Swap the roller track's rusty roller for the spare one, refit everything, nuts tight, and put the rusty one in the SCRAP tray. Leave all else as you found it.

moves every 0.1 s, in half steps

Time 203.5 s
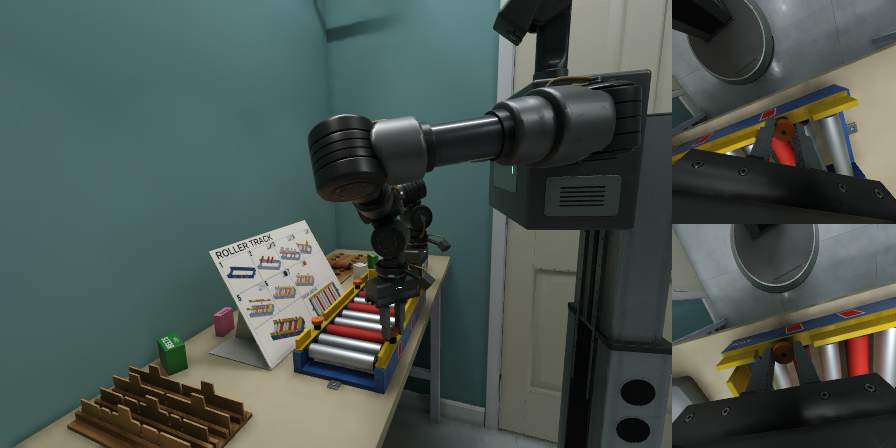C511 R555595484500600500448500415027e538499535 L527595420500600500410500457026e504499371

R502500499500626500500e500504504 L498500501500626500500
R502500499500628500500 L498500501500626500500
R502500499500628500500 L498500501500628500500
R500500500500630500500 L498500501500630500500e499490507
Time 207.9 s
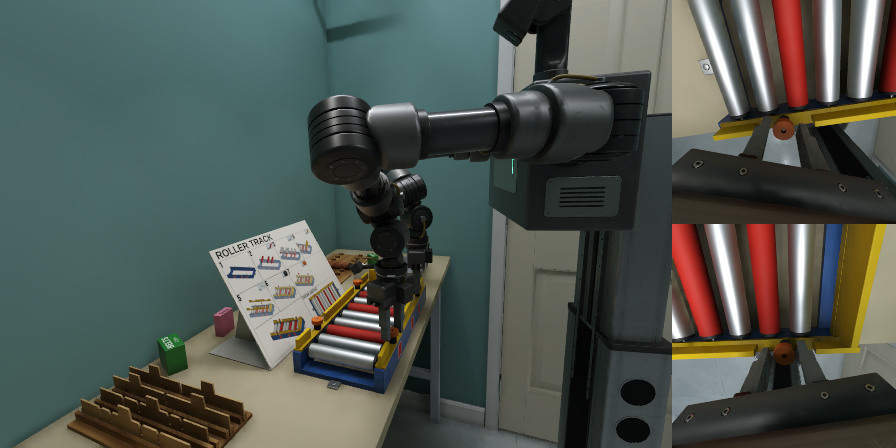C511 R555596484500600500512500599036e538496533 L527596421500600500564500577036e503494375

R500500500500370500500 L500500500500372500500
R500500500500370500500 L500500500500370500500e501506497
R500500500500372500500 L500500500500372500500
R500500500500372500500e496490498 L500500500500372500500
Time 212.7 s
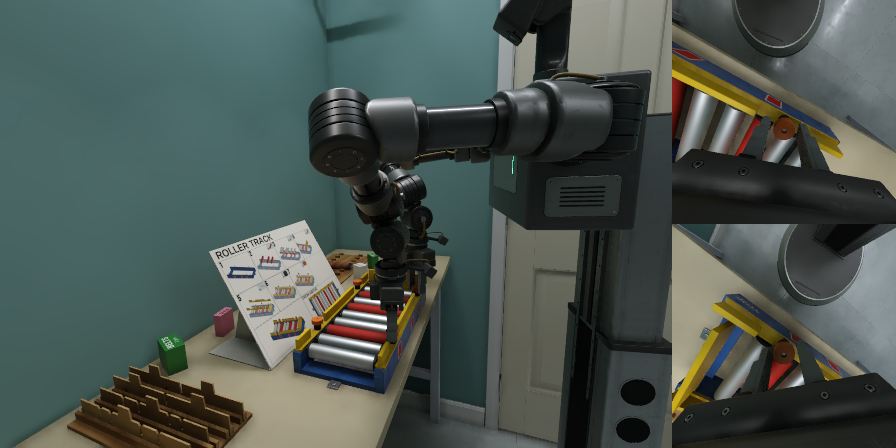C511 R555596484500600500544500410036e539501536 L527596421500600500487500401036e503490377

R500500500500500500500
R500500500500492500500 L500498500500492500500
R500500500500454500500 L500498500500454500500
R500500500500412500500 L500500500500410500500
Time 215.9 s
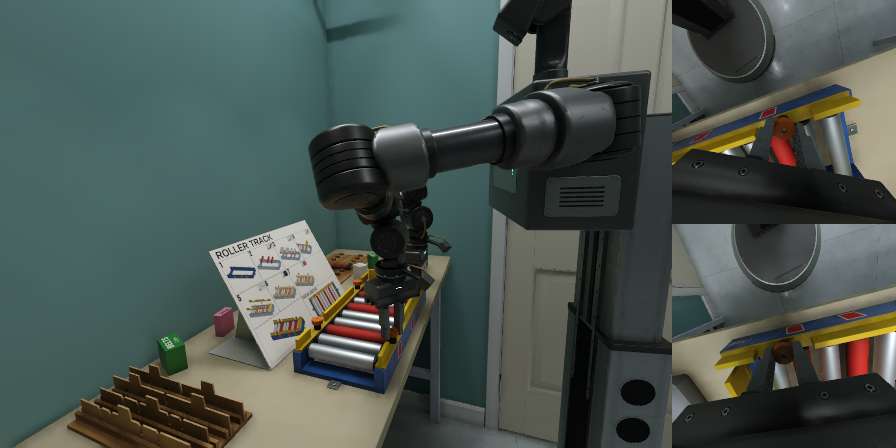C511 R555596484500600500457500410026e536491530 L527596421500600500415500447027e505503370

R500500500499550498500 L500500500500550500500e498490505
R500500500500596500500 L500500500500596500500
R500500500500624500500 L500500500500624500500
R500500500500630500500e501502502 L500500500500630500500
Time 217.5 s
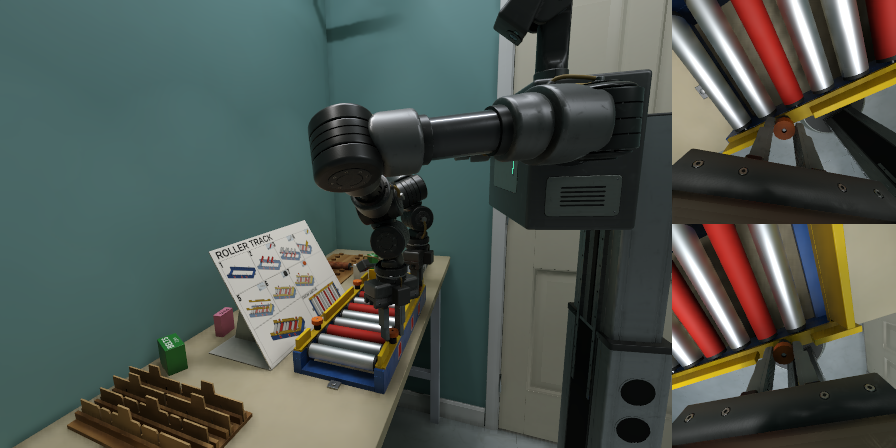C511 R555596484500600500560500580025e538497534 L527596420500600500594500534027e504496373

R498500501500628500500 L499500503500628500500
R498500501499630498500e504506502 L499500503500630500500
R498500501499630498500 L499500503500630500500
R498500501500628500500 L499500503500628500500e498486508
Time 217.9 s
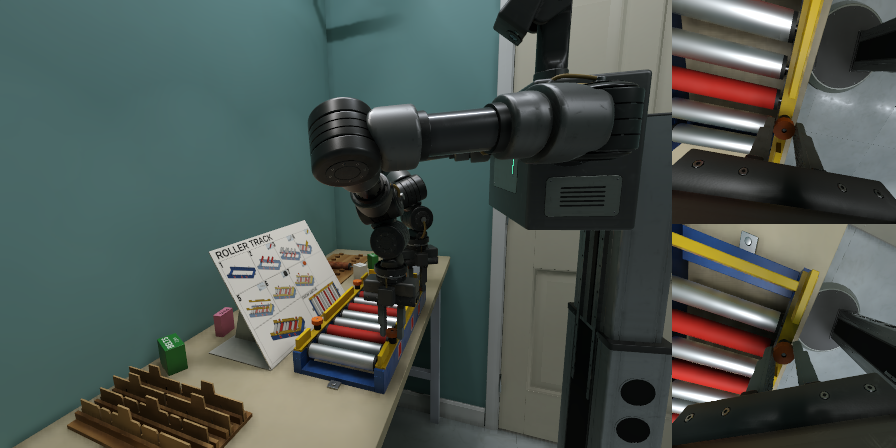C511 R555596483500600500600500503026e538499535 L527596420500600500586500448027e503494375

R498500501500628500500 L499500503502628499500
R498500501500630500500e500504504 L499500503502630499500
R498500501500630500500 L501500502500630500500
R498500501500622500500 L501500502500622500500
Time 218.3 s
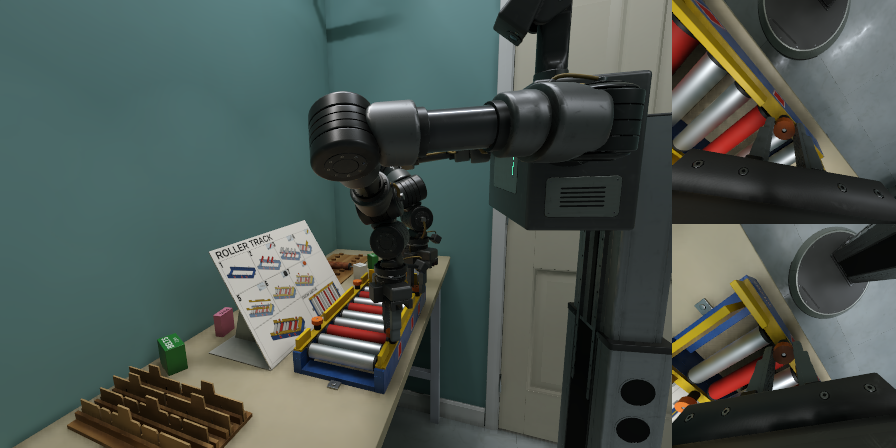C511 R555596484500600500565500424025e539500535 L527596421500600500513500401027e503492376

R500500500500582500500 L501500502500582500500e499492507
hold
hold
hold
R500500500500500500511 L501500502500500500510
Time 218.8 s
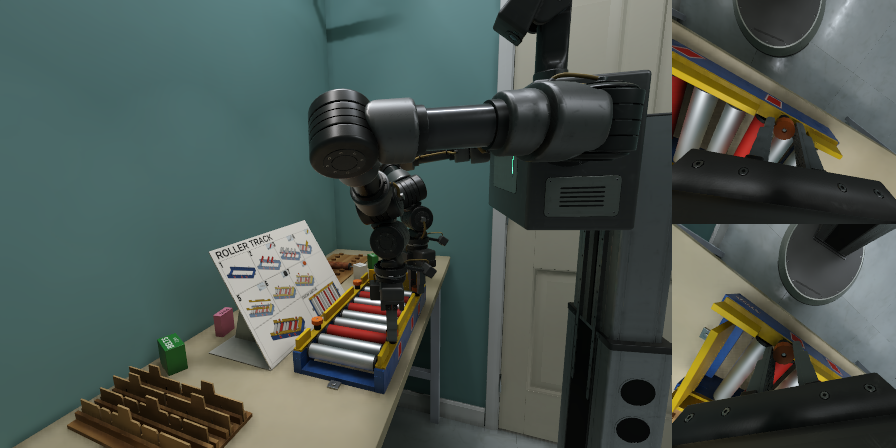C511 R555596484500600500545500411025e539501536 L527596421500600500489500401027e503491377

L501500502500500500509
hold
L500500500
R501500502500492500500 L499500498500490500500
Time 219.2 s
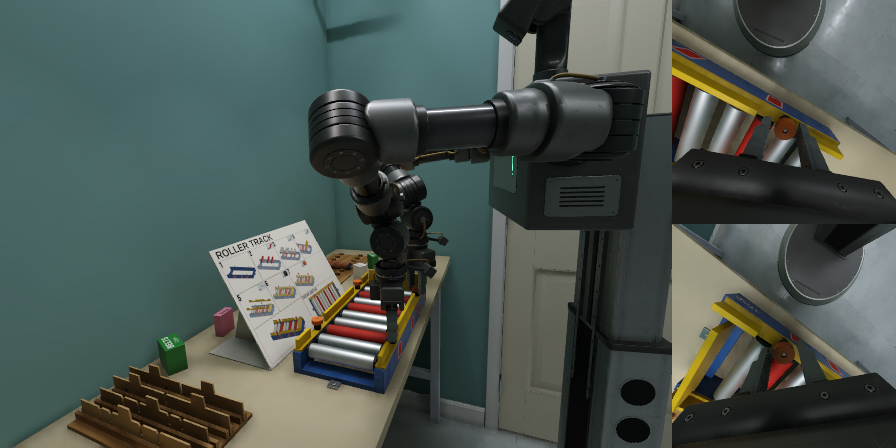C511 R555596484500600500545500411036e539501536 L527596421500600500489500401036e503491377

R500498500500450500500 L499500498500450500500
R500498500500404500500e498490497 L500500500500404500500
R500500500500378500500 L500500500500378500500
R501500502500372500500 L502500499500370500500e501510493
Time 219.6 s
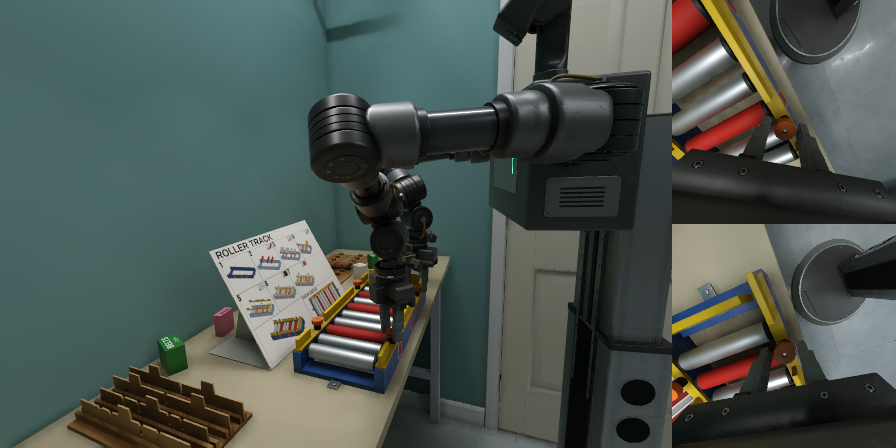C511 R555596484500600500590500456036e538500535 L527596421500600500551500414036e503493376

R502500499500370500500 L502500499500370500500
R500500500500370500500e497488495 L501498502500370500500
R500500500500370500500 L500500500500370500500
R500500500500372500500 L500500500500372500500e500504496
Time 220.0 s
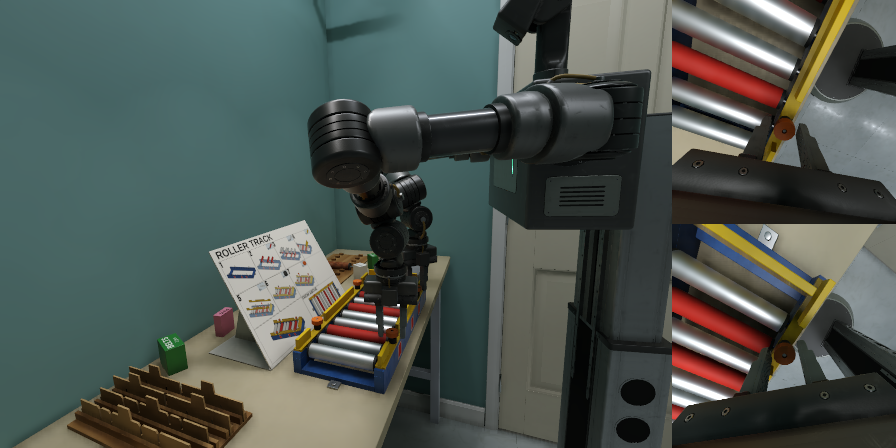C511 R555596484500600500590500543036e538498535 L527596421500600500599500487036e503495374

R502500499500372500500 L500500500500372500500
R500500500500370500500 L500500500500370500500
R500500500500372500500e496488493 L500500500500372500500
R500500500500370500500 L500500500500370500500
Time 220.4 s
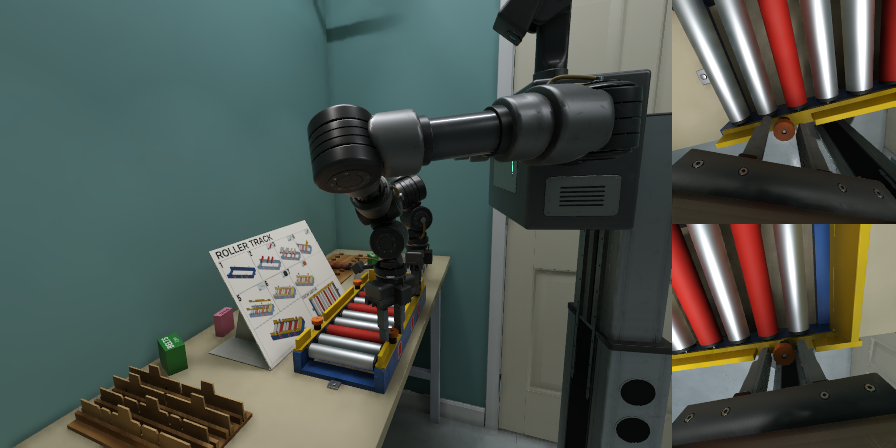C511 R555596484500600500523500597036e538497534 L527596421500600500572500569036e504497373

R500500500500370500500 L500500500500370500500e502508499
R500498500498370501500 L502500499500370500500
R500498500498372501500 L500498500500372500500
R501500502500372500500e498490497 L500500500500372500500e501508497
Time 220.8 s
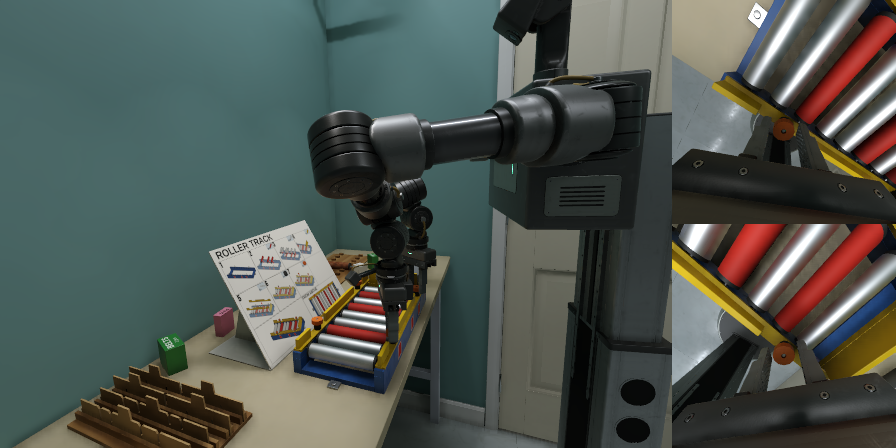C511 R555596484500600500439500579036e537495533 L527596421500600501491499600036e504499372

R500500500500372500500 L500500500500372500500
R500500500500370500500 L500500500500370500500
R502500499500368500500e498490492 L500500500499368498500
R502500499500370500500 L501500502499370498500
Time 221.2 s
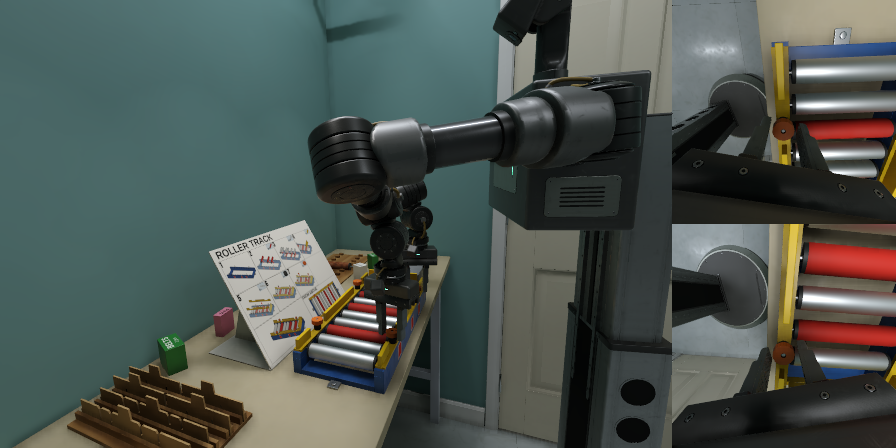C511 R555596484500600500400500500036e537494532 L527596421500600500416500555036e504501371

R500500500500372500500 L500500500500372500500e501502502
R501500502500372500500 L502500499500372500500
R500500500500372500500 L500500500500372500500
R500500500500380500486e497490495 L500500500500380500486
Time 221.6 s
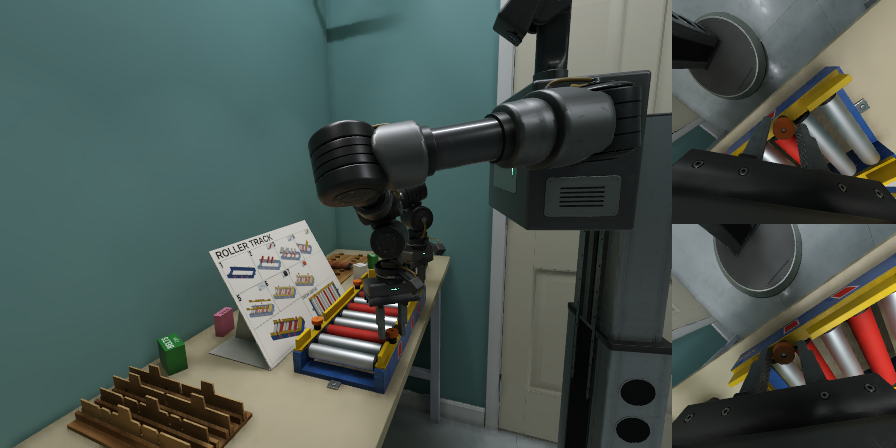C511 R555596484500600500436500423036e537492531 L527596421500600500405500470036e504502370

R500500500500420500500 L500500500500420500500
L500498500500466500500
hold
R500500500500508500500 L500498500500508500500
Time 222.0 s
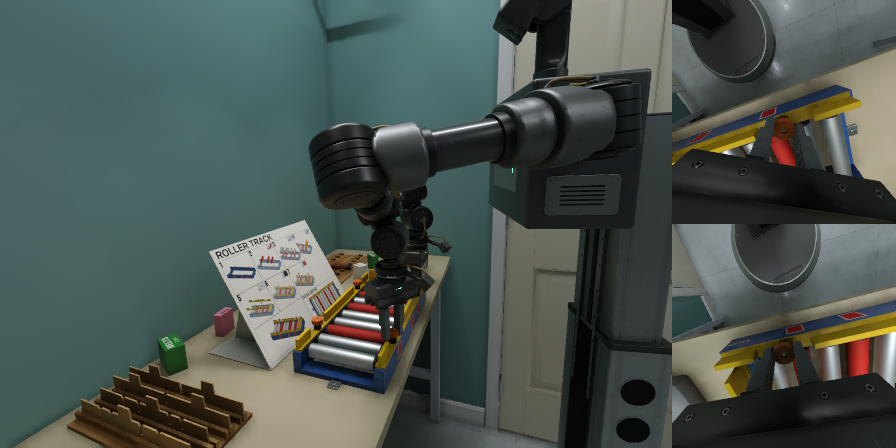C511 R555596484500600500457500410027e537491530 L527596421500600500415500447026e505503370

R500500500500550500500 L500500500500550500500
R500500500500596500500 L500500500500596500500
R500500500500622500500 L500500500500622500500e497486506
R500500500500628500500e499506507 L500500500500630500500
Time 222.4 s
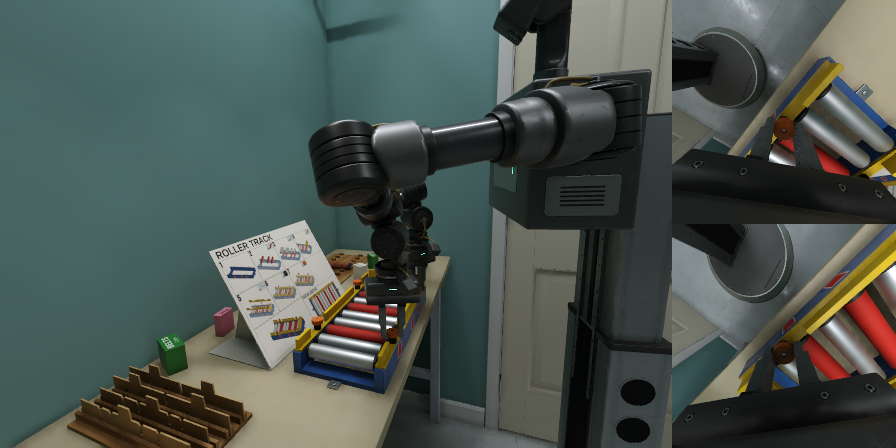C511 R555596484500600500411500454027e537493531 L527596421500600500400500509026e504502371

R500500500500630500500 L500500500500630500500
R499500498500630500500 L500500500500630500500
R499500498500630500500e500506504 L498500501500630500500
R499500498500630500500 L498500501500630500500
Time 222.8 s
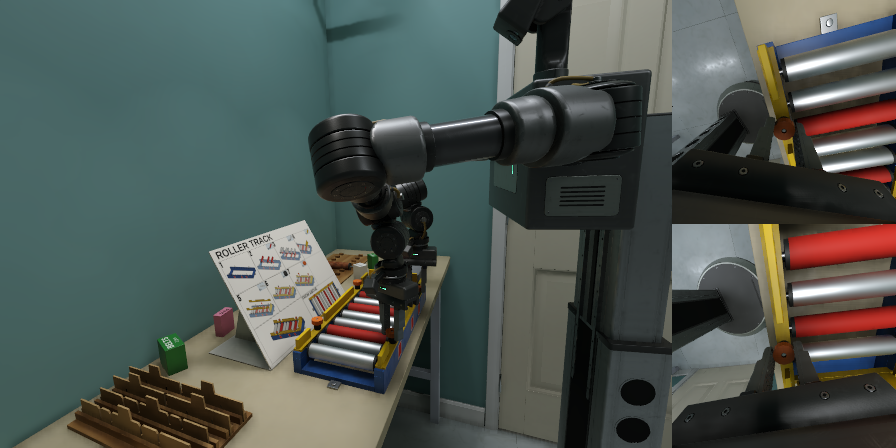C511 R555596484500600500409500541027e537494532 L527596421500600500446500584026e504500372

R499500498500630500500 L498500501500630500500
R499500498500630500500e501506506 L498500501500628500500e497488506
R497500499500628500500 L498500501500628500500
R497500499500630500500 L498500501500630500500
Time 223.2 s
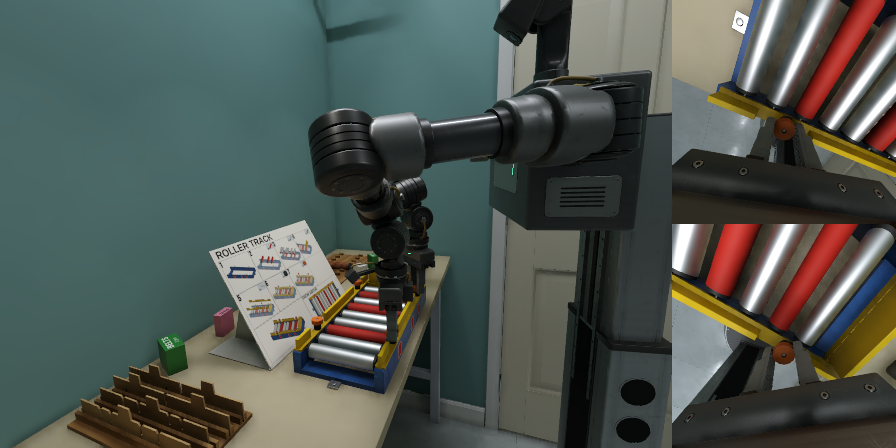C511 R555596484500600500475500597027e537496533 L527596421500600500532500595026e504498373

R497500499500628500500e501506506 L498500501500628500500
R497500499500628500500 L498500501500628500500
R498500501500628500500 L498500501500630500500e497484506
R498500501500630500500 L498500501500630500500
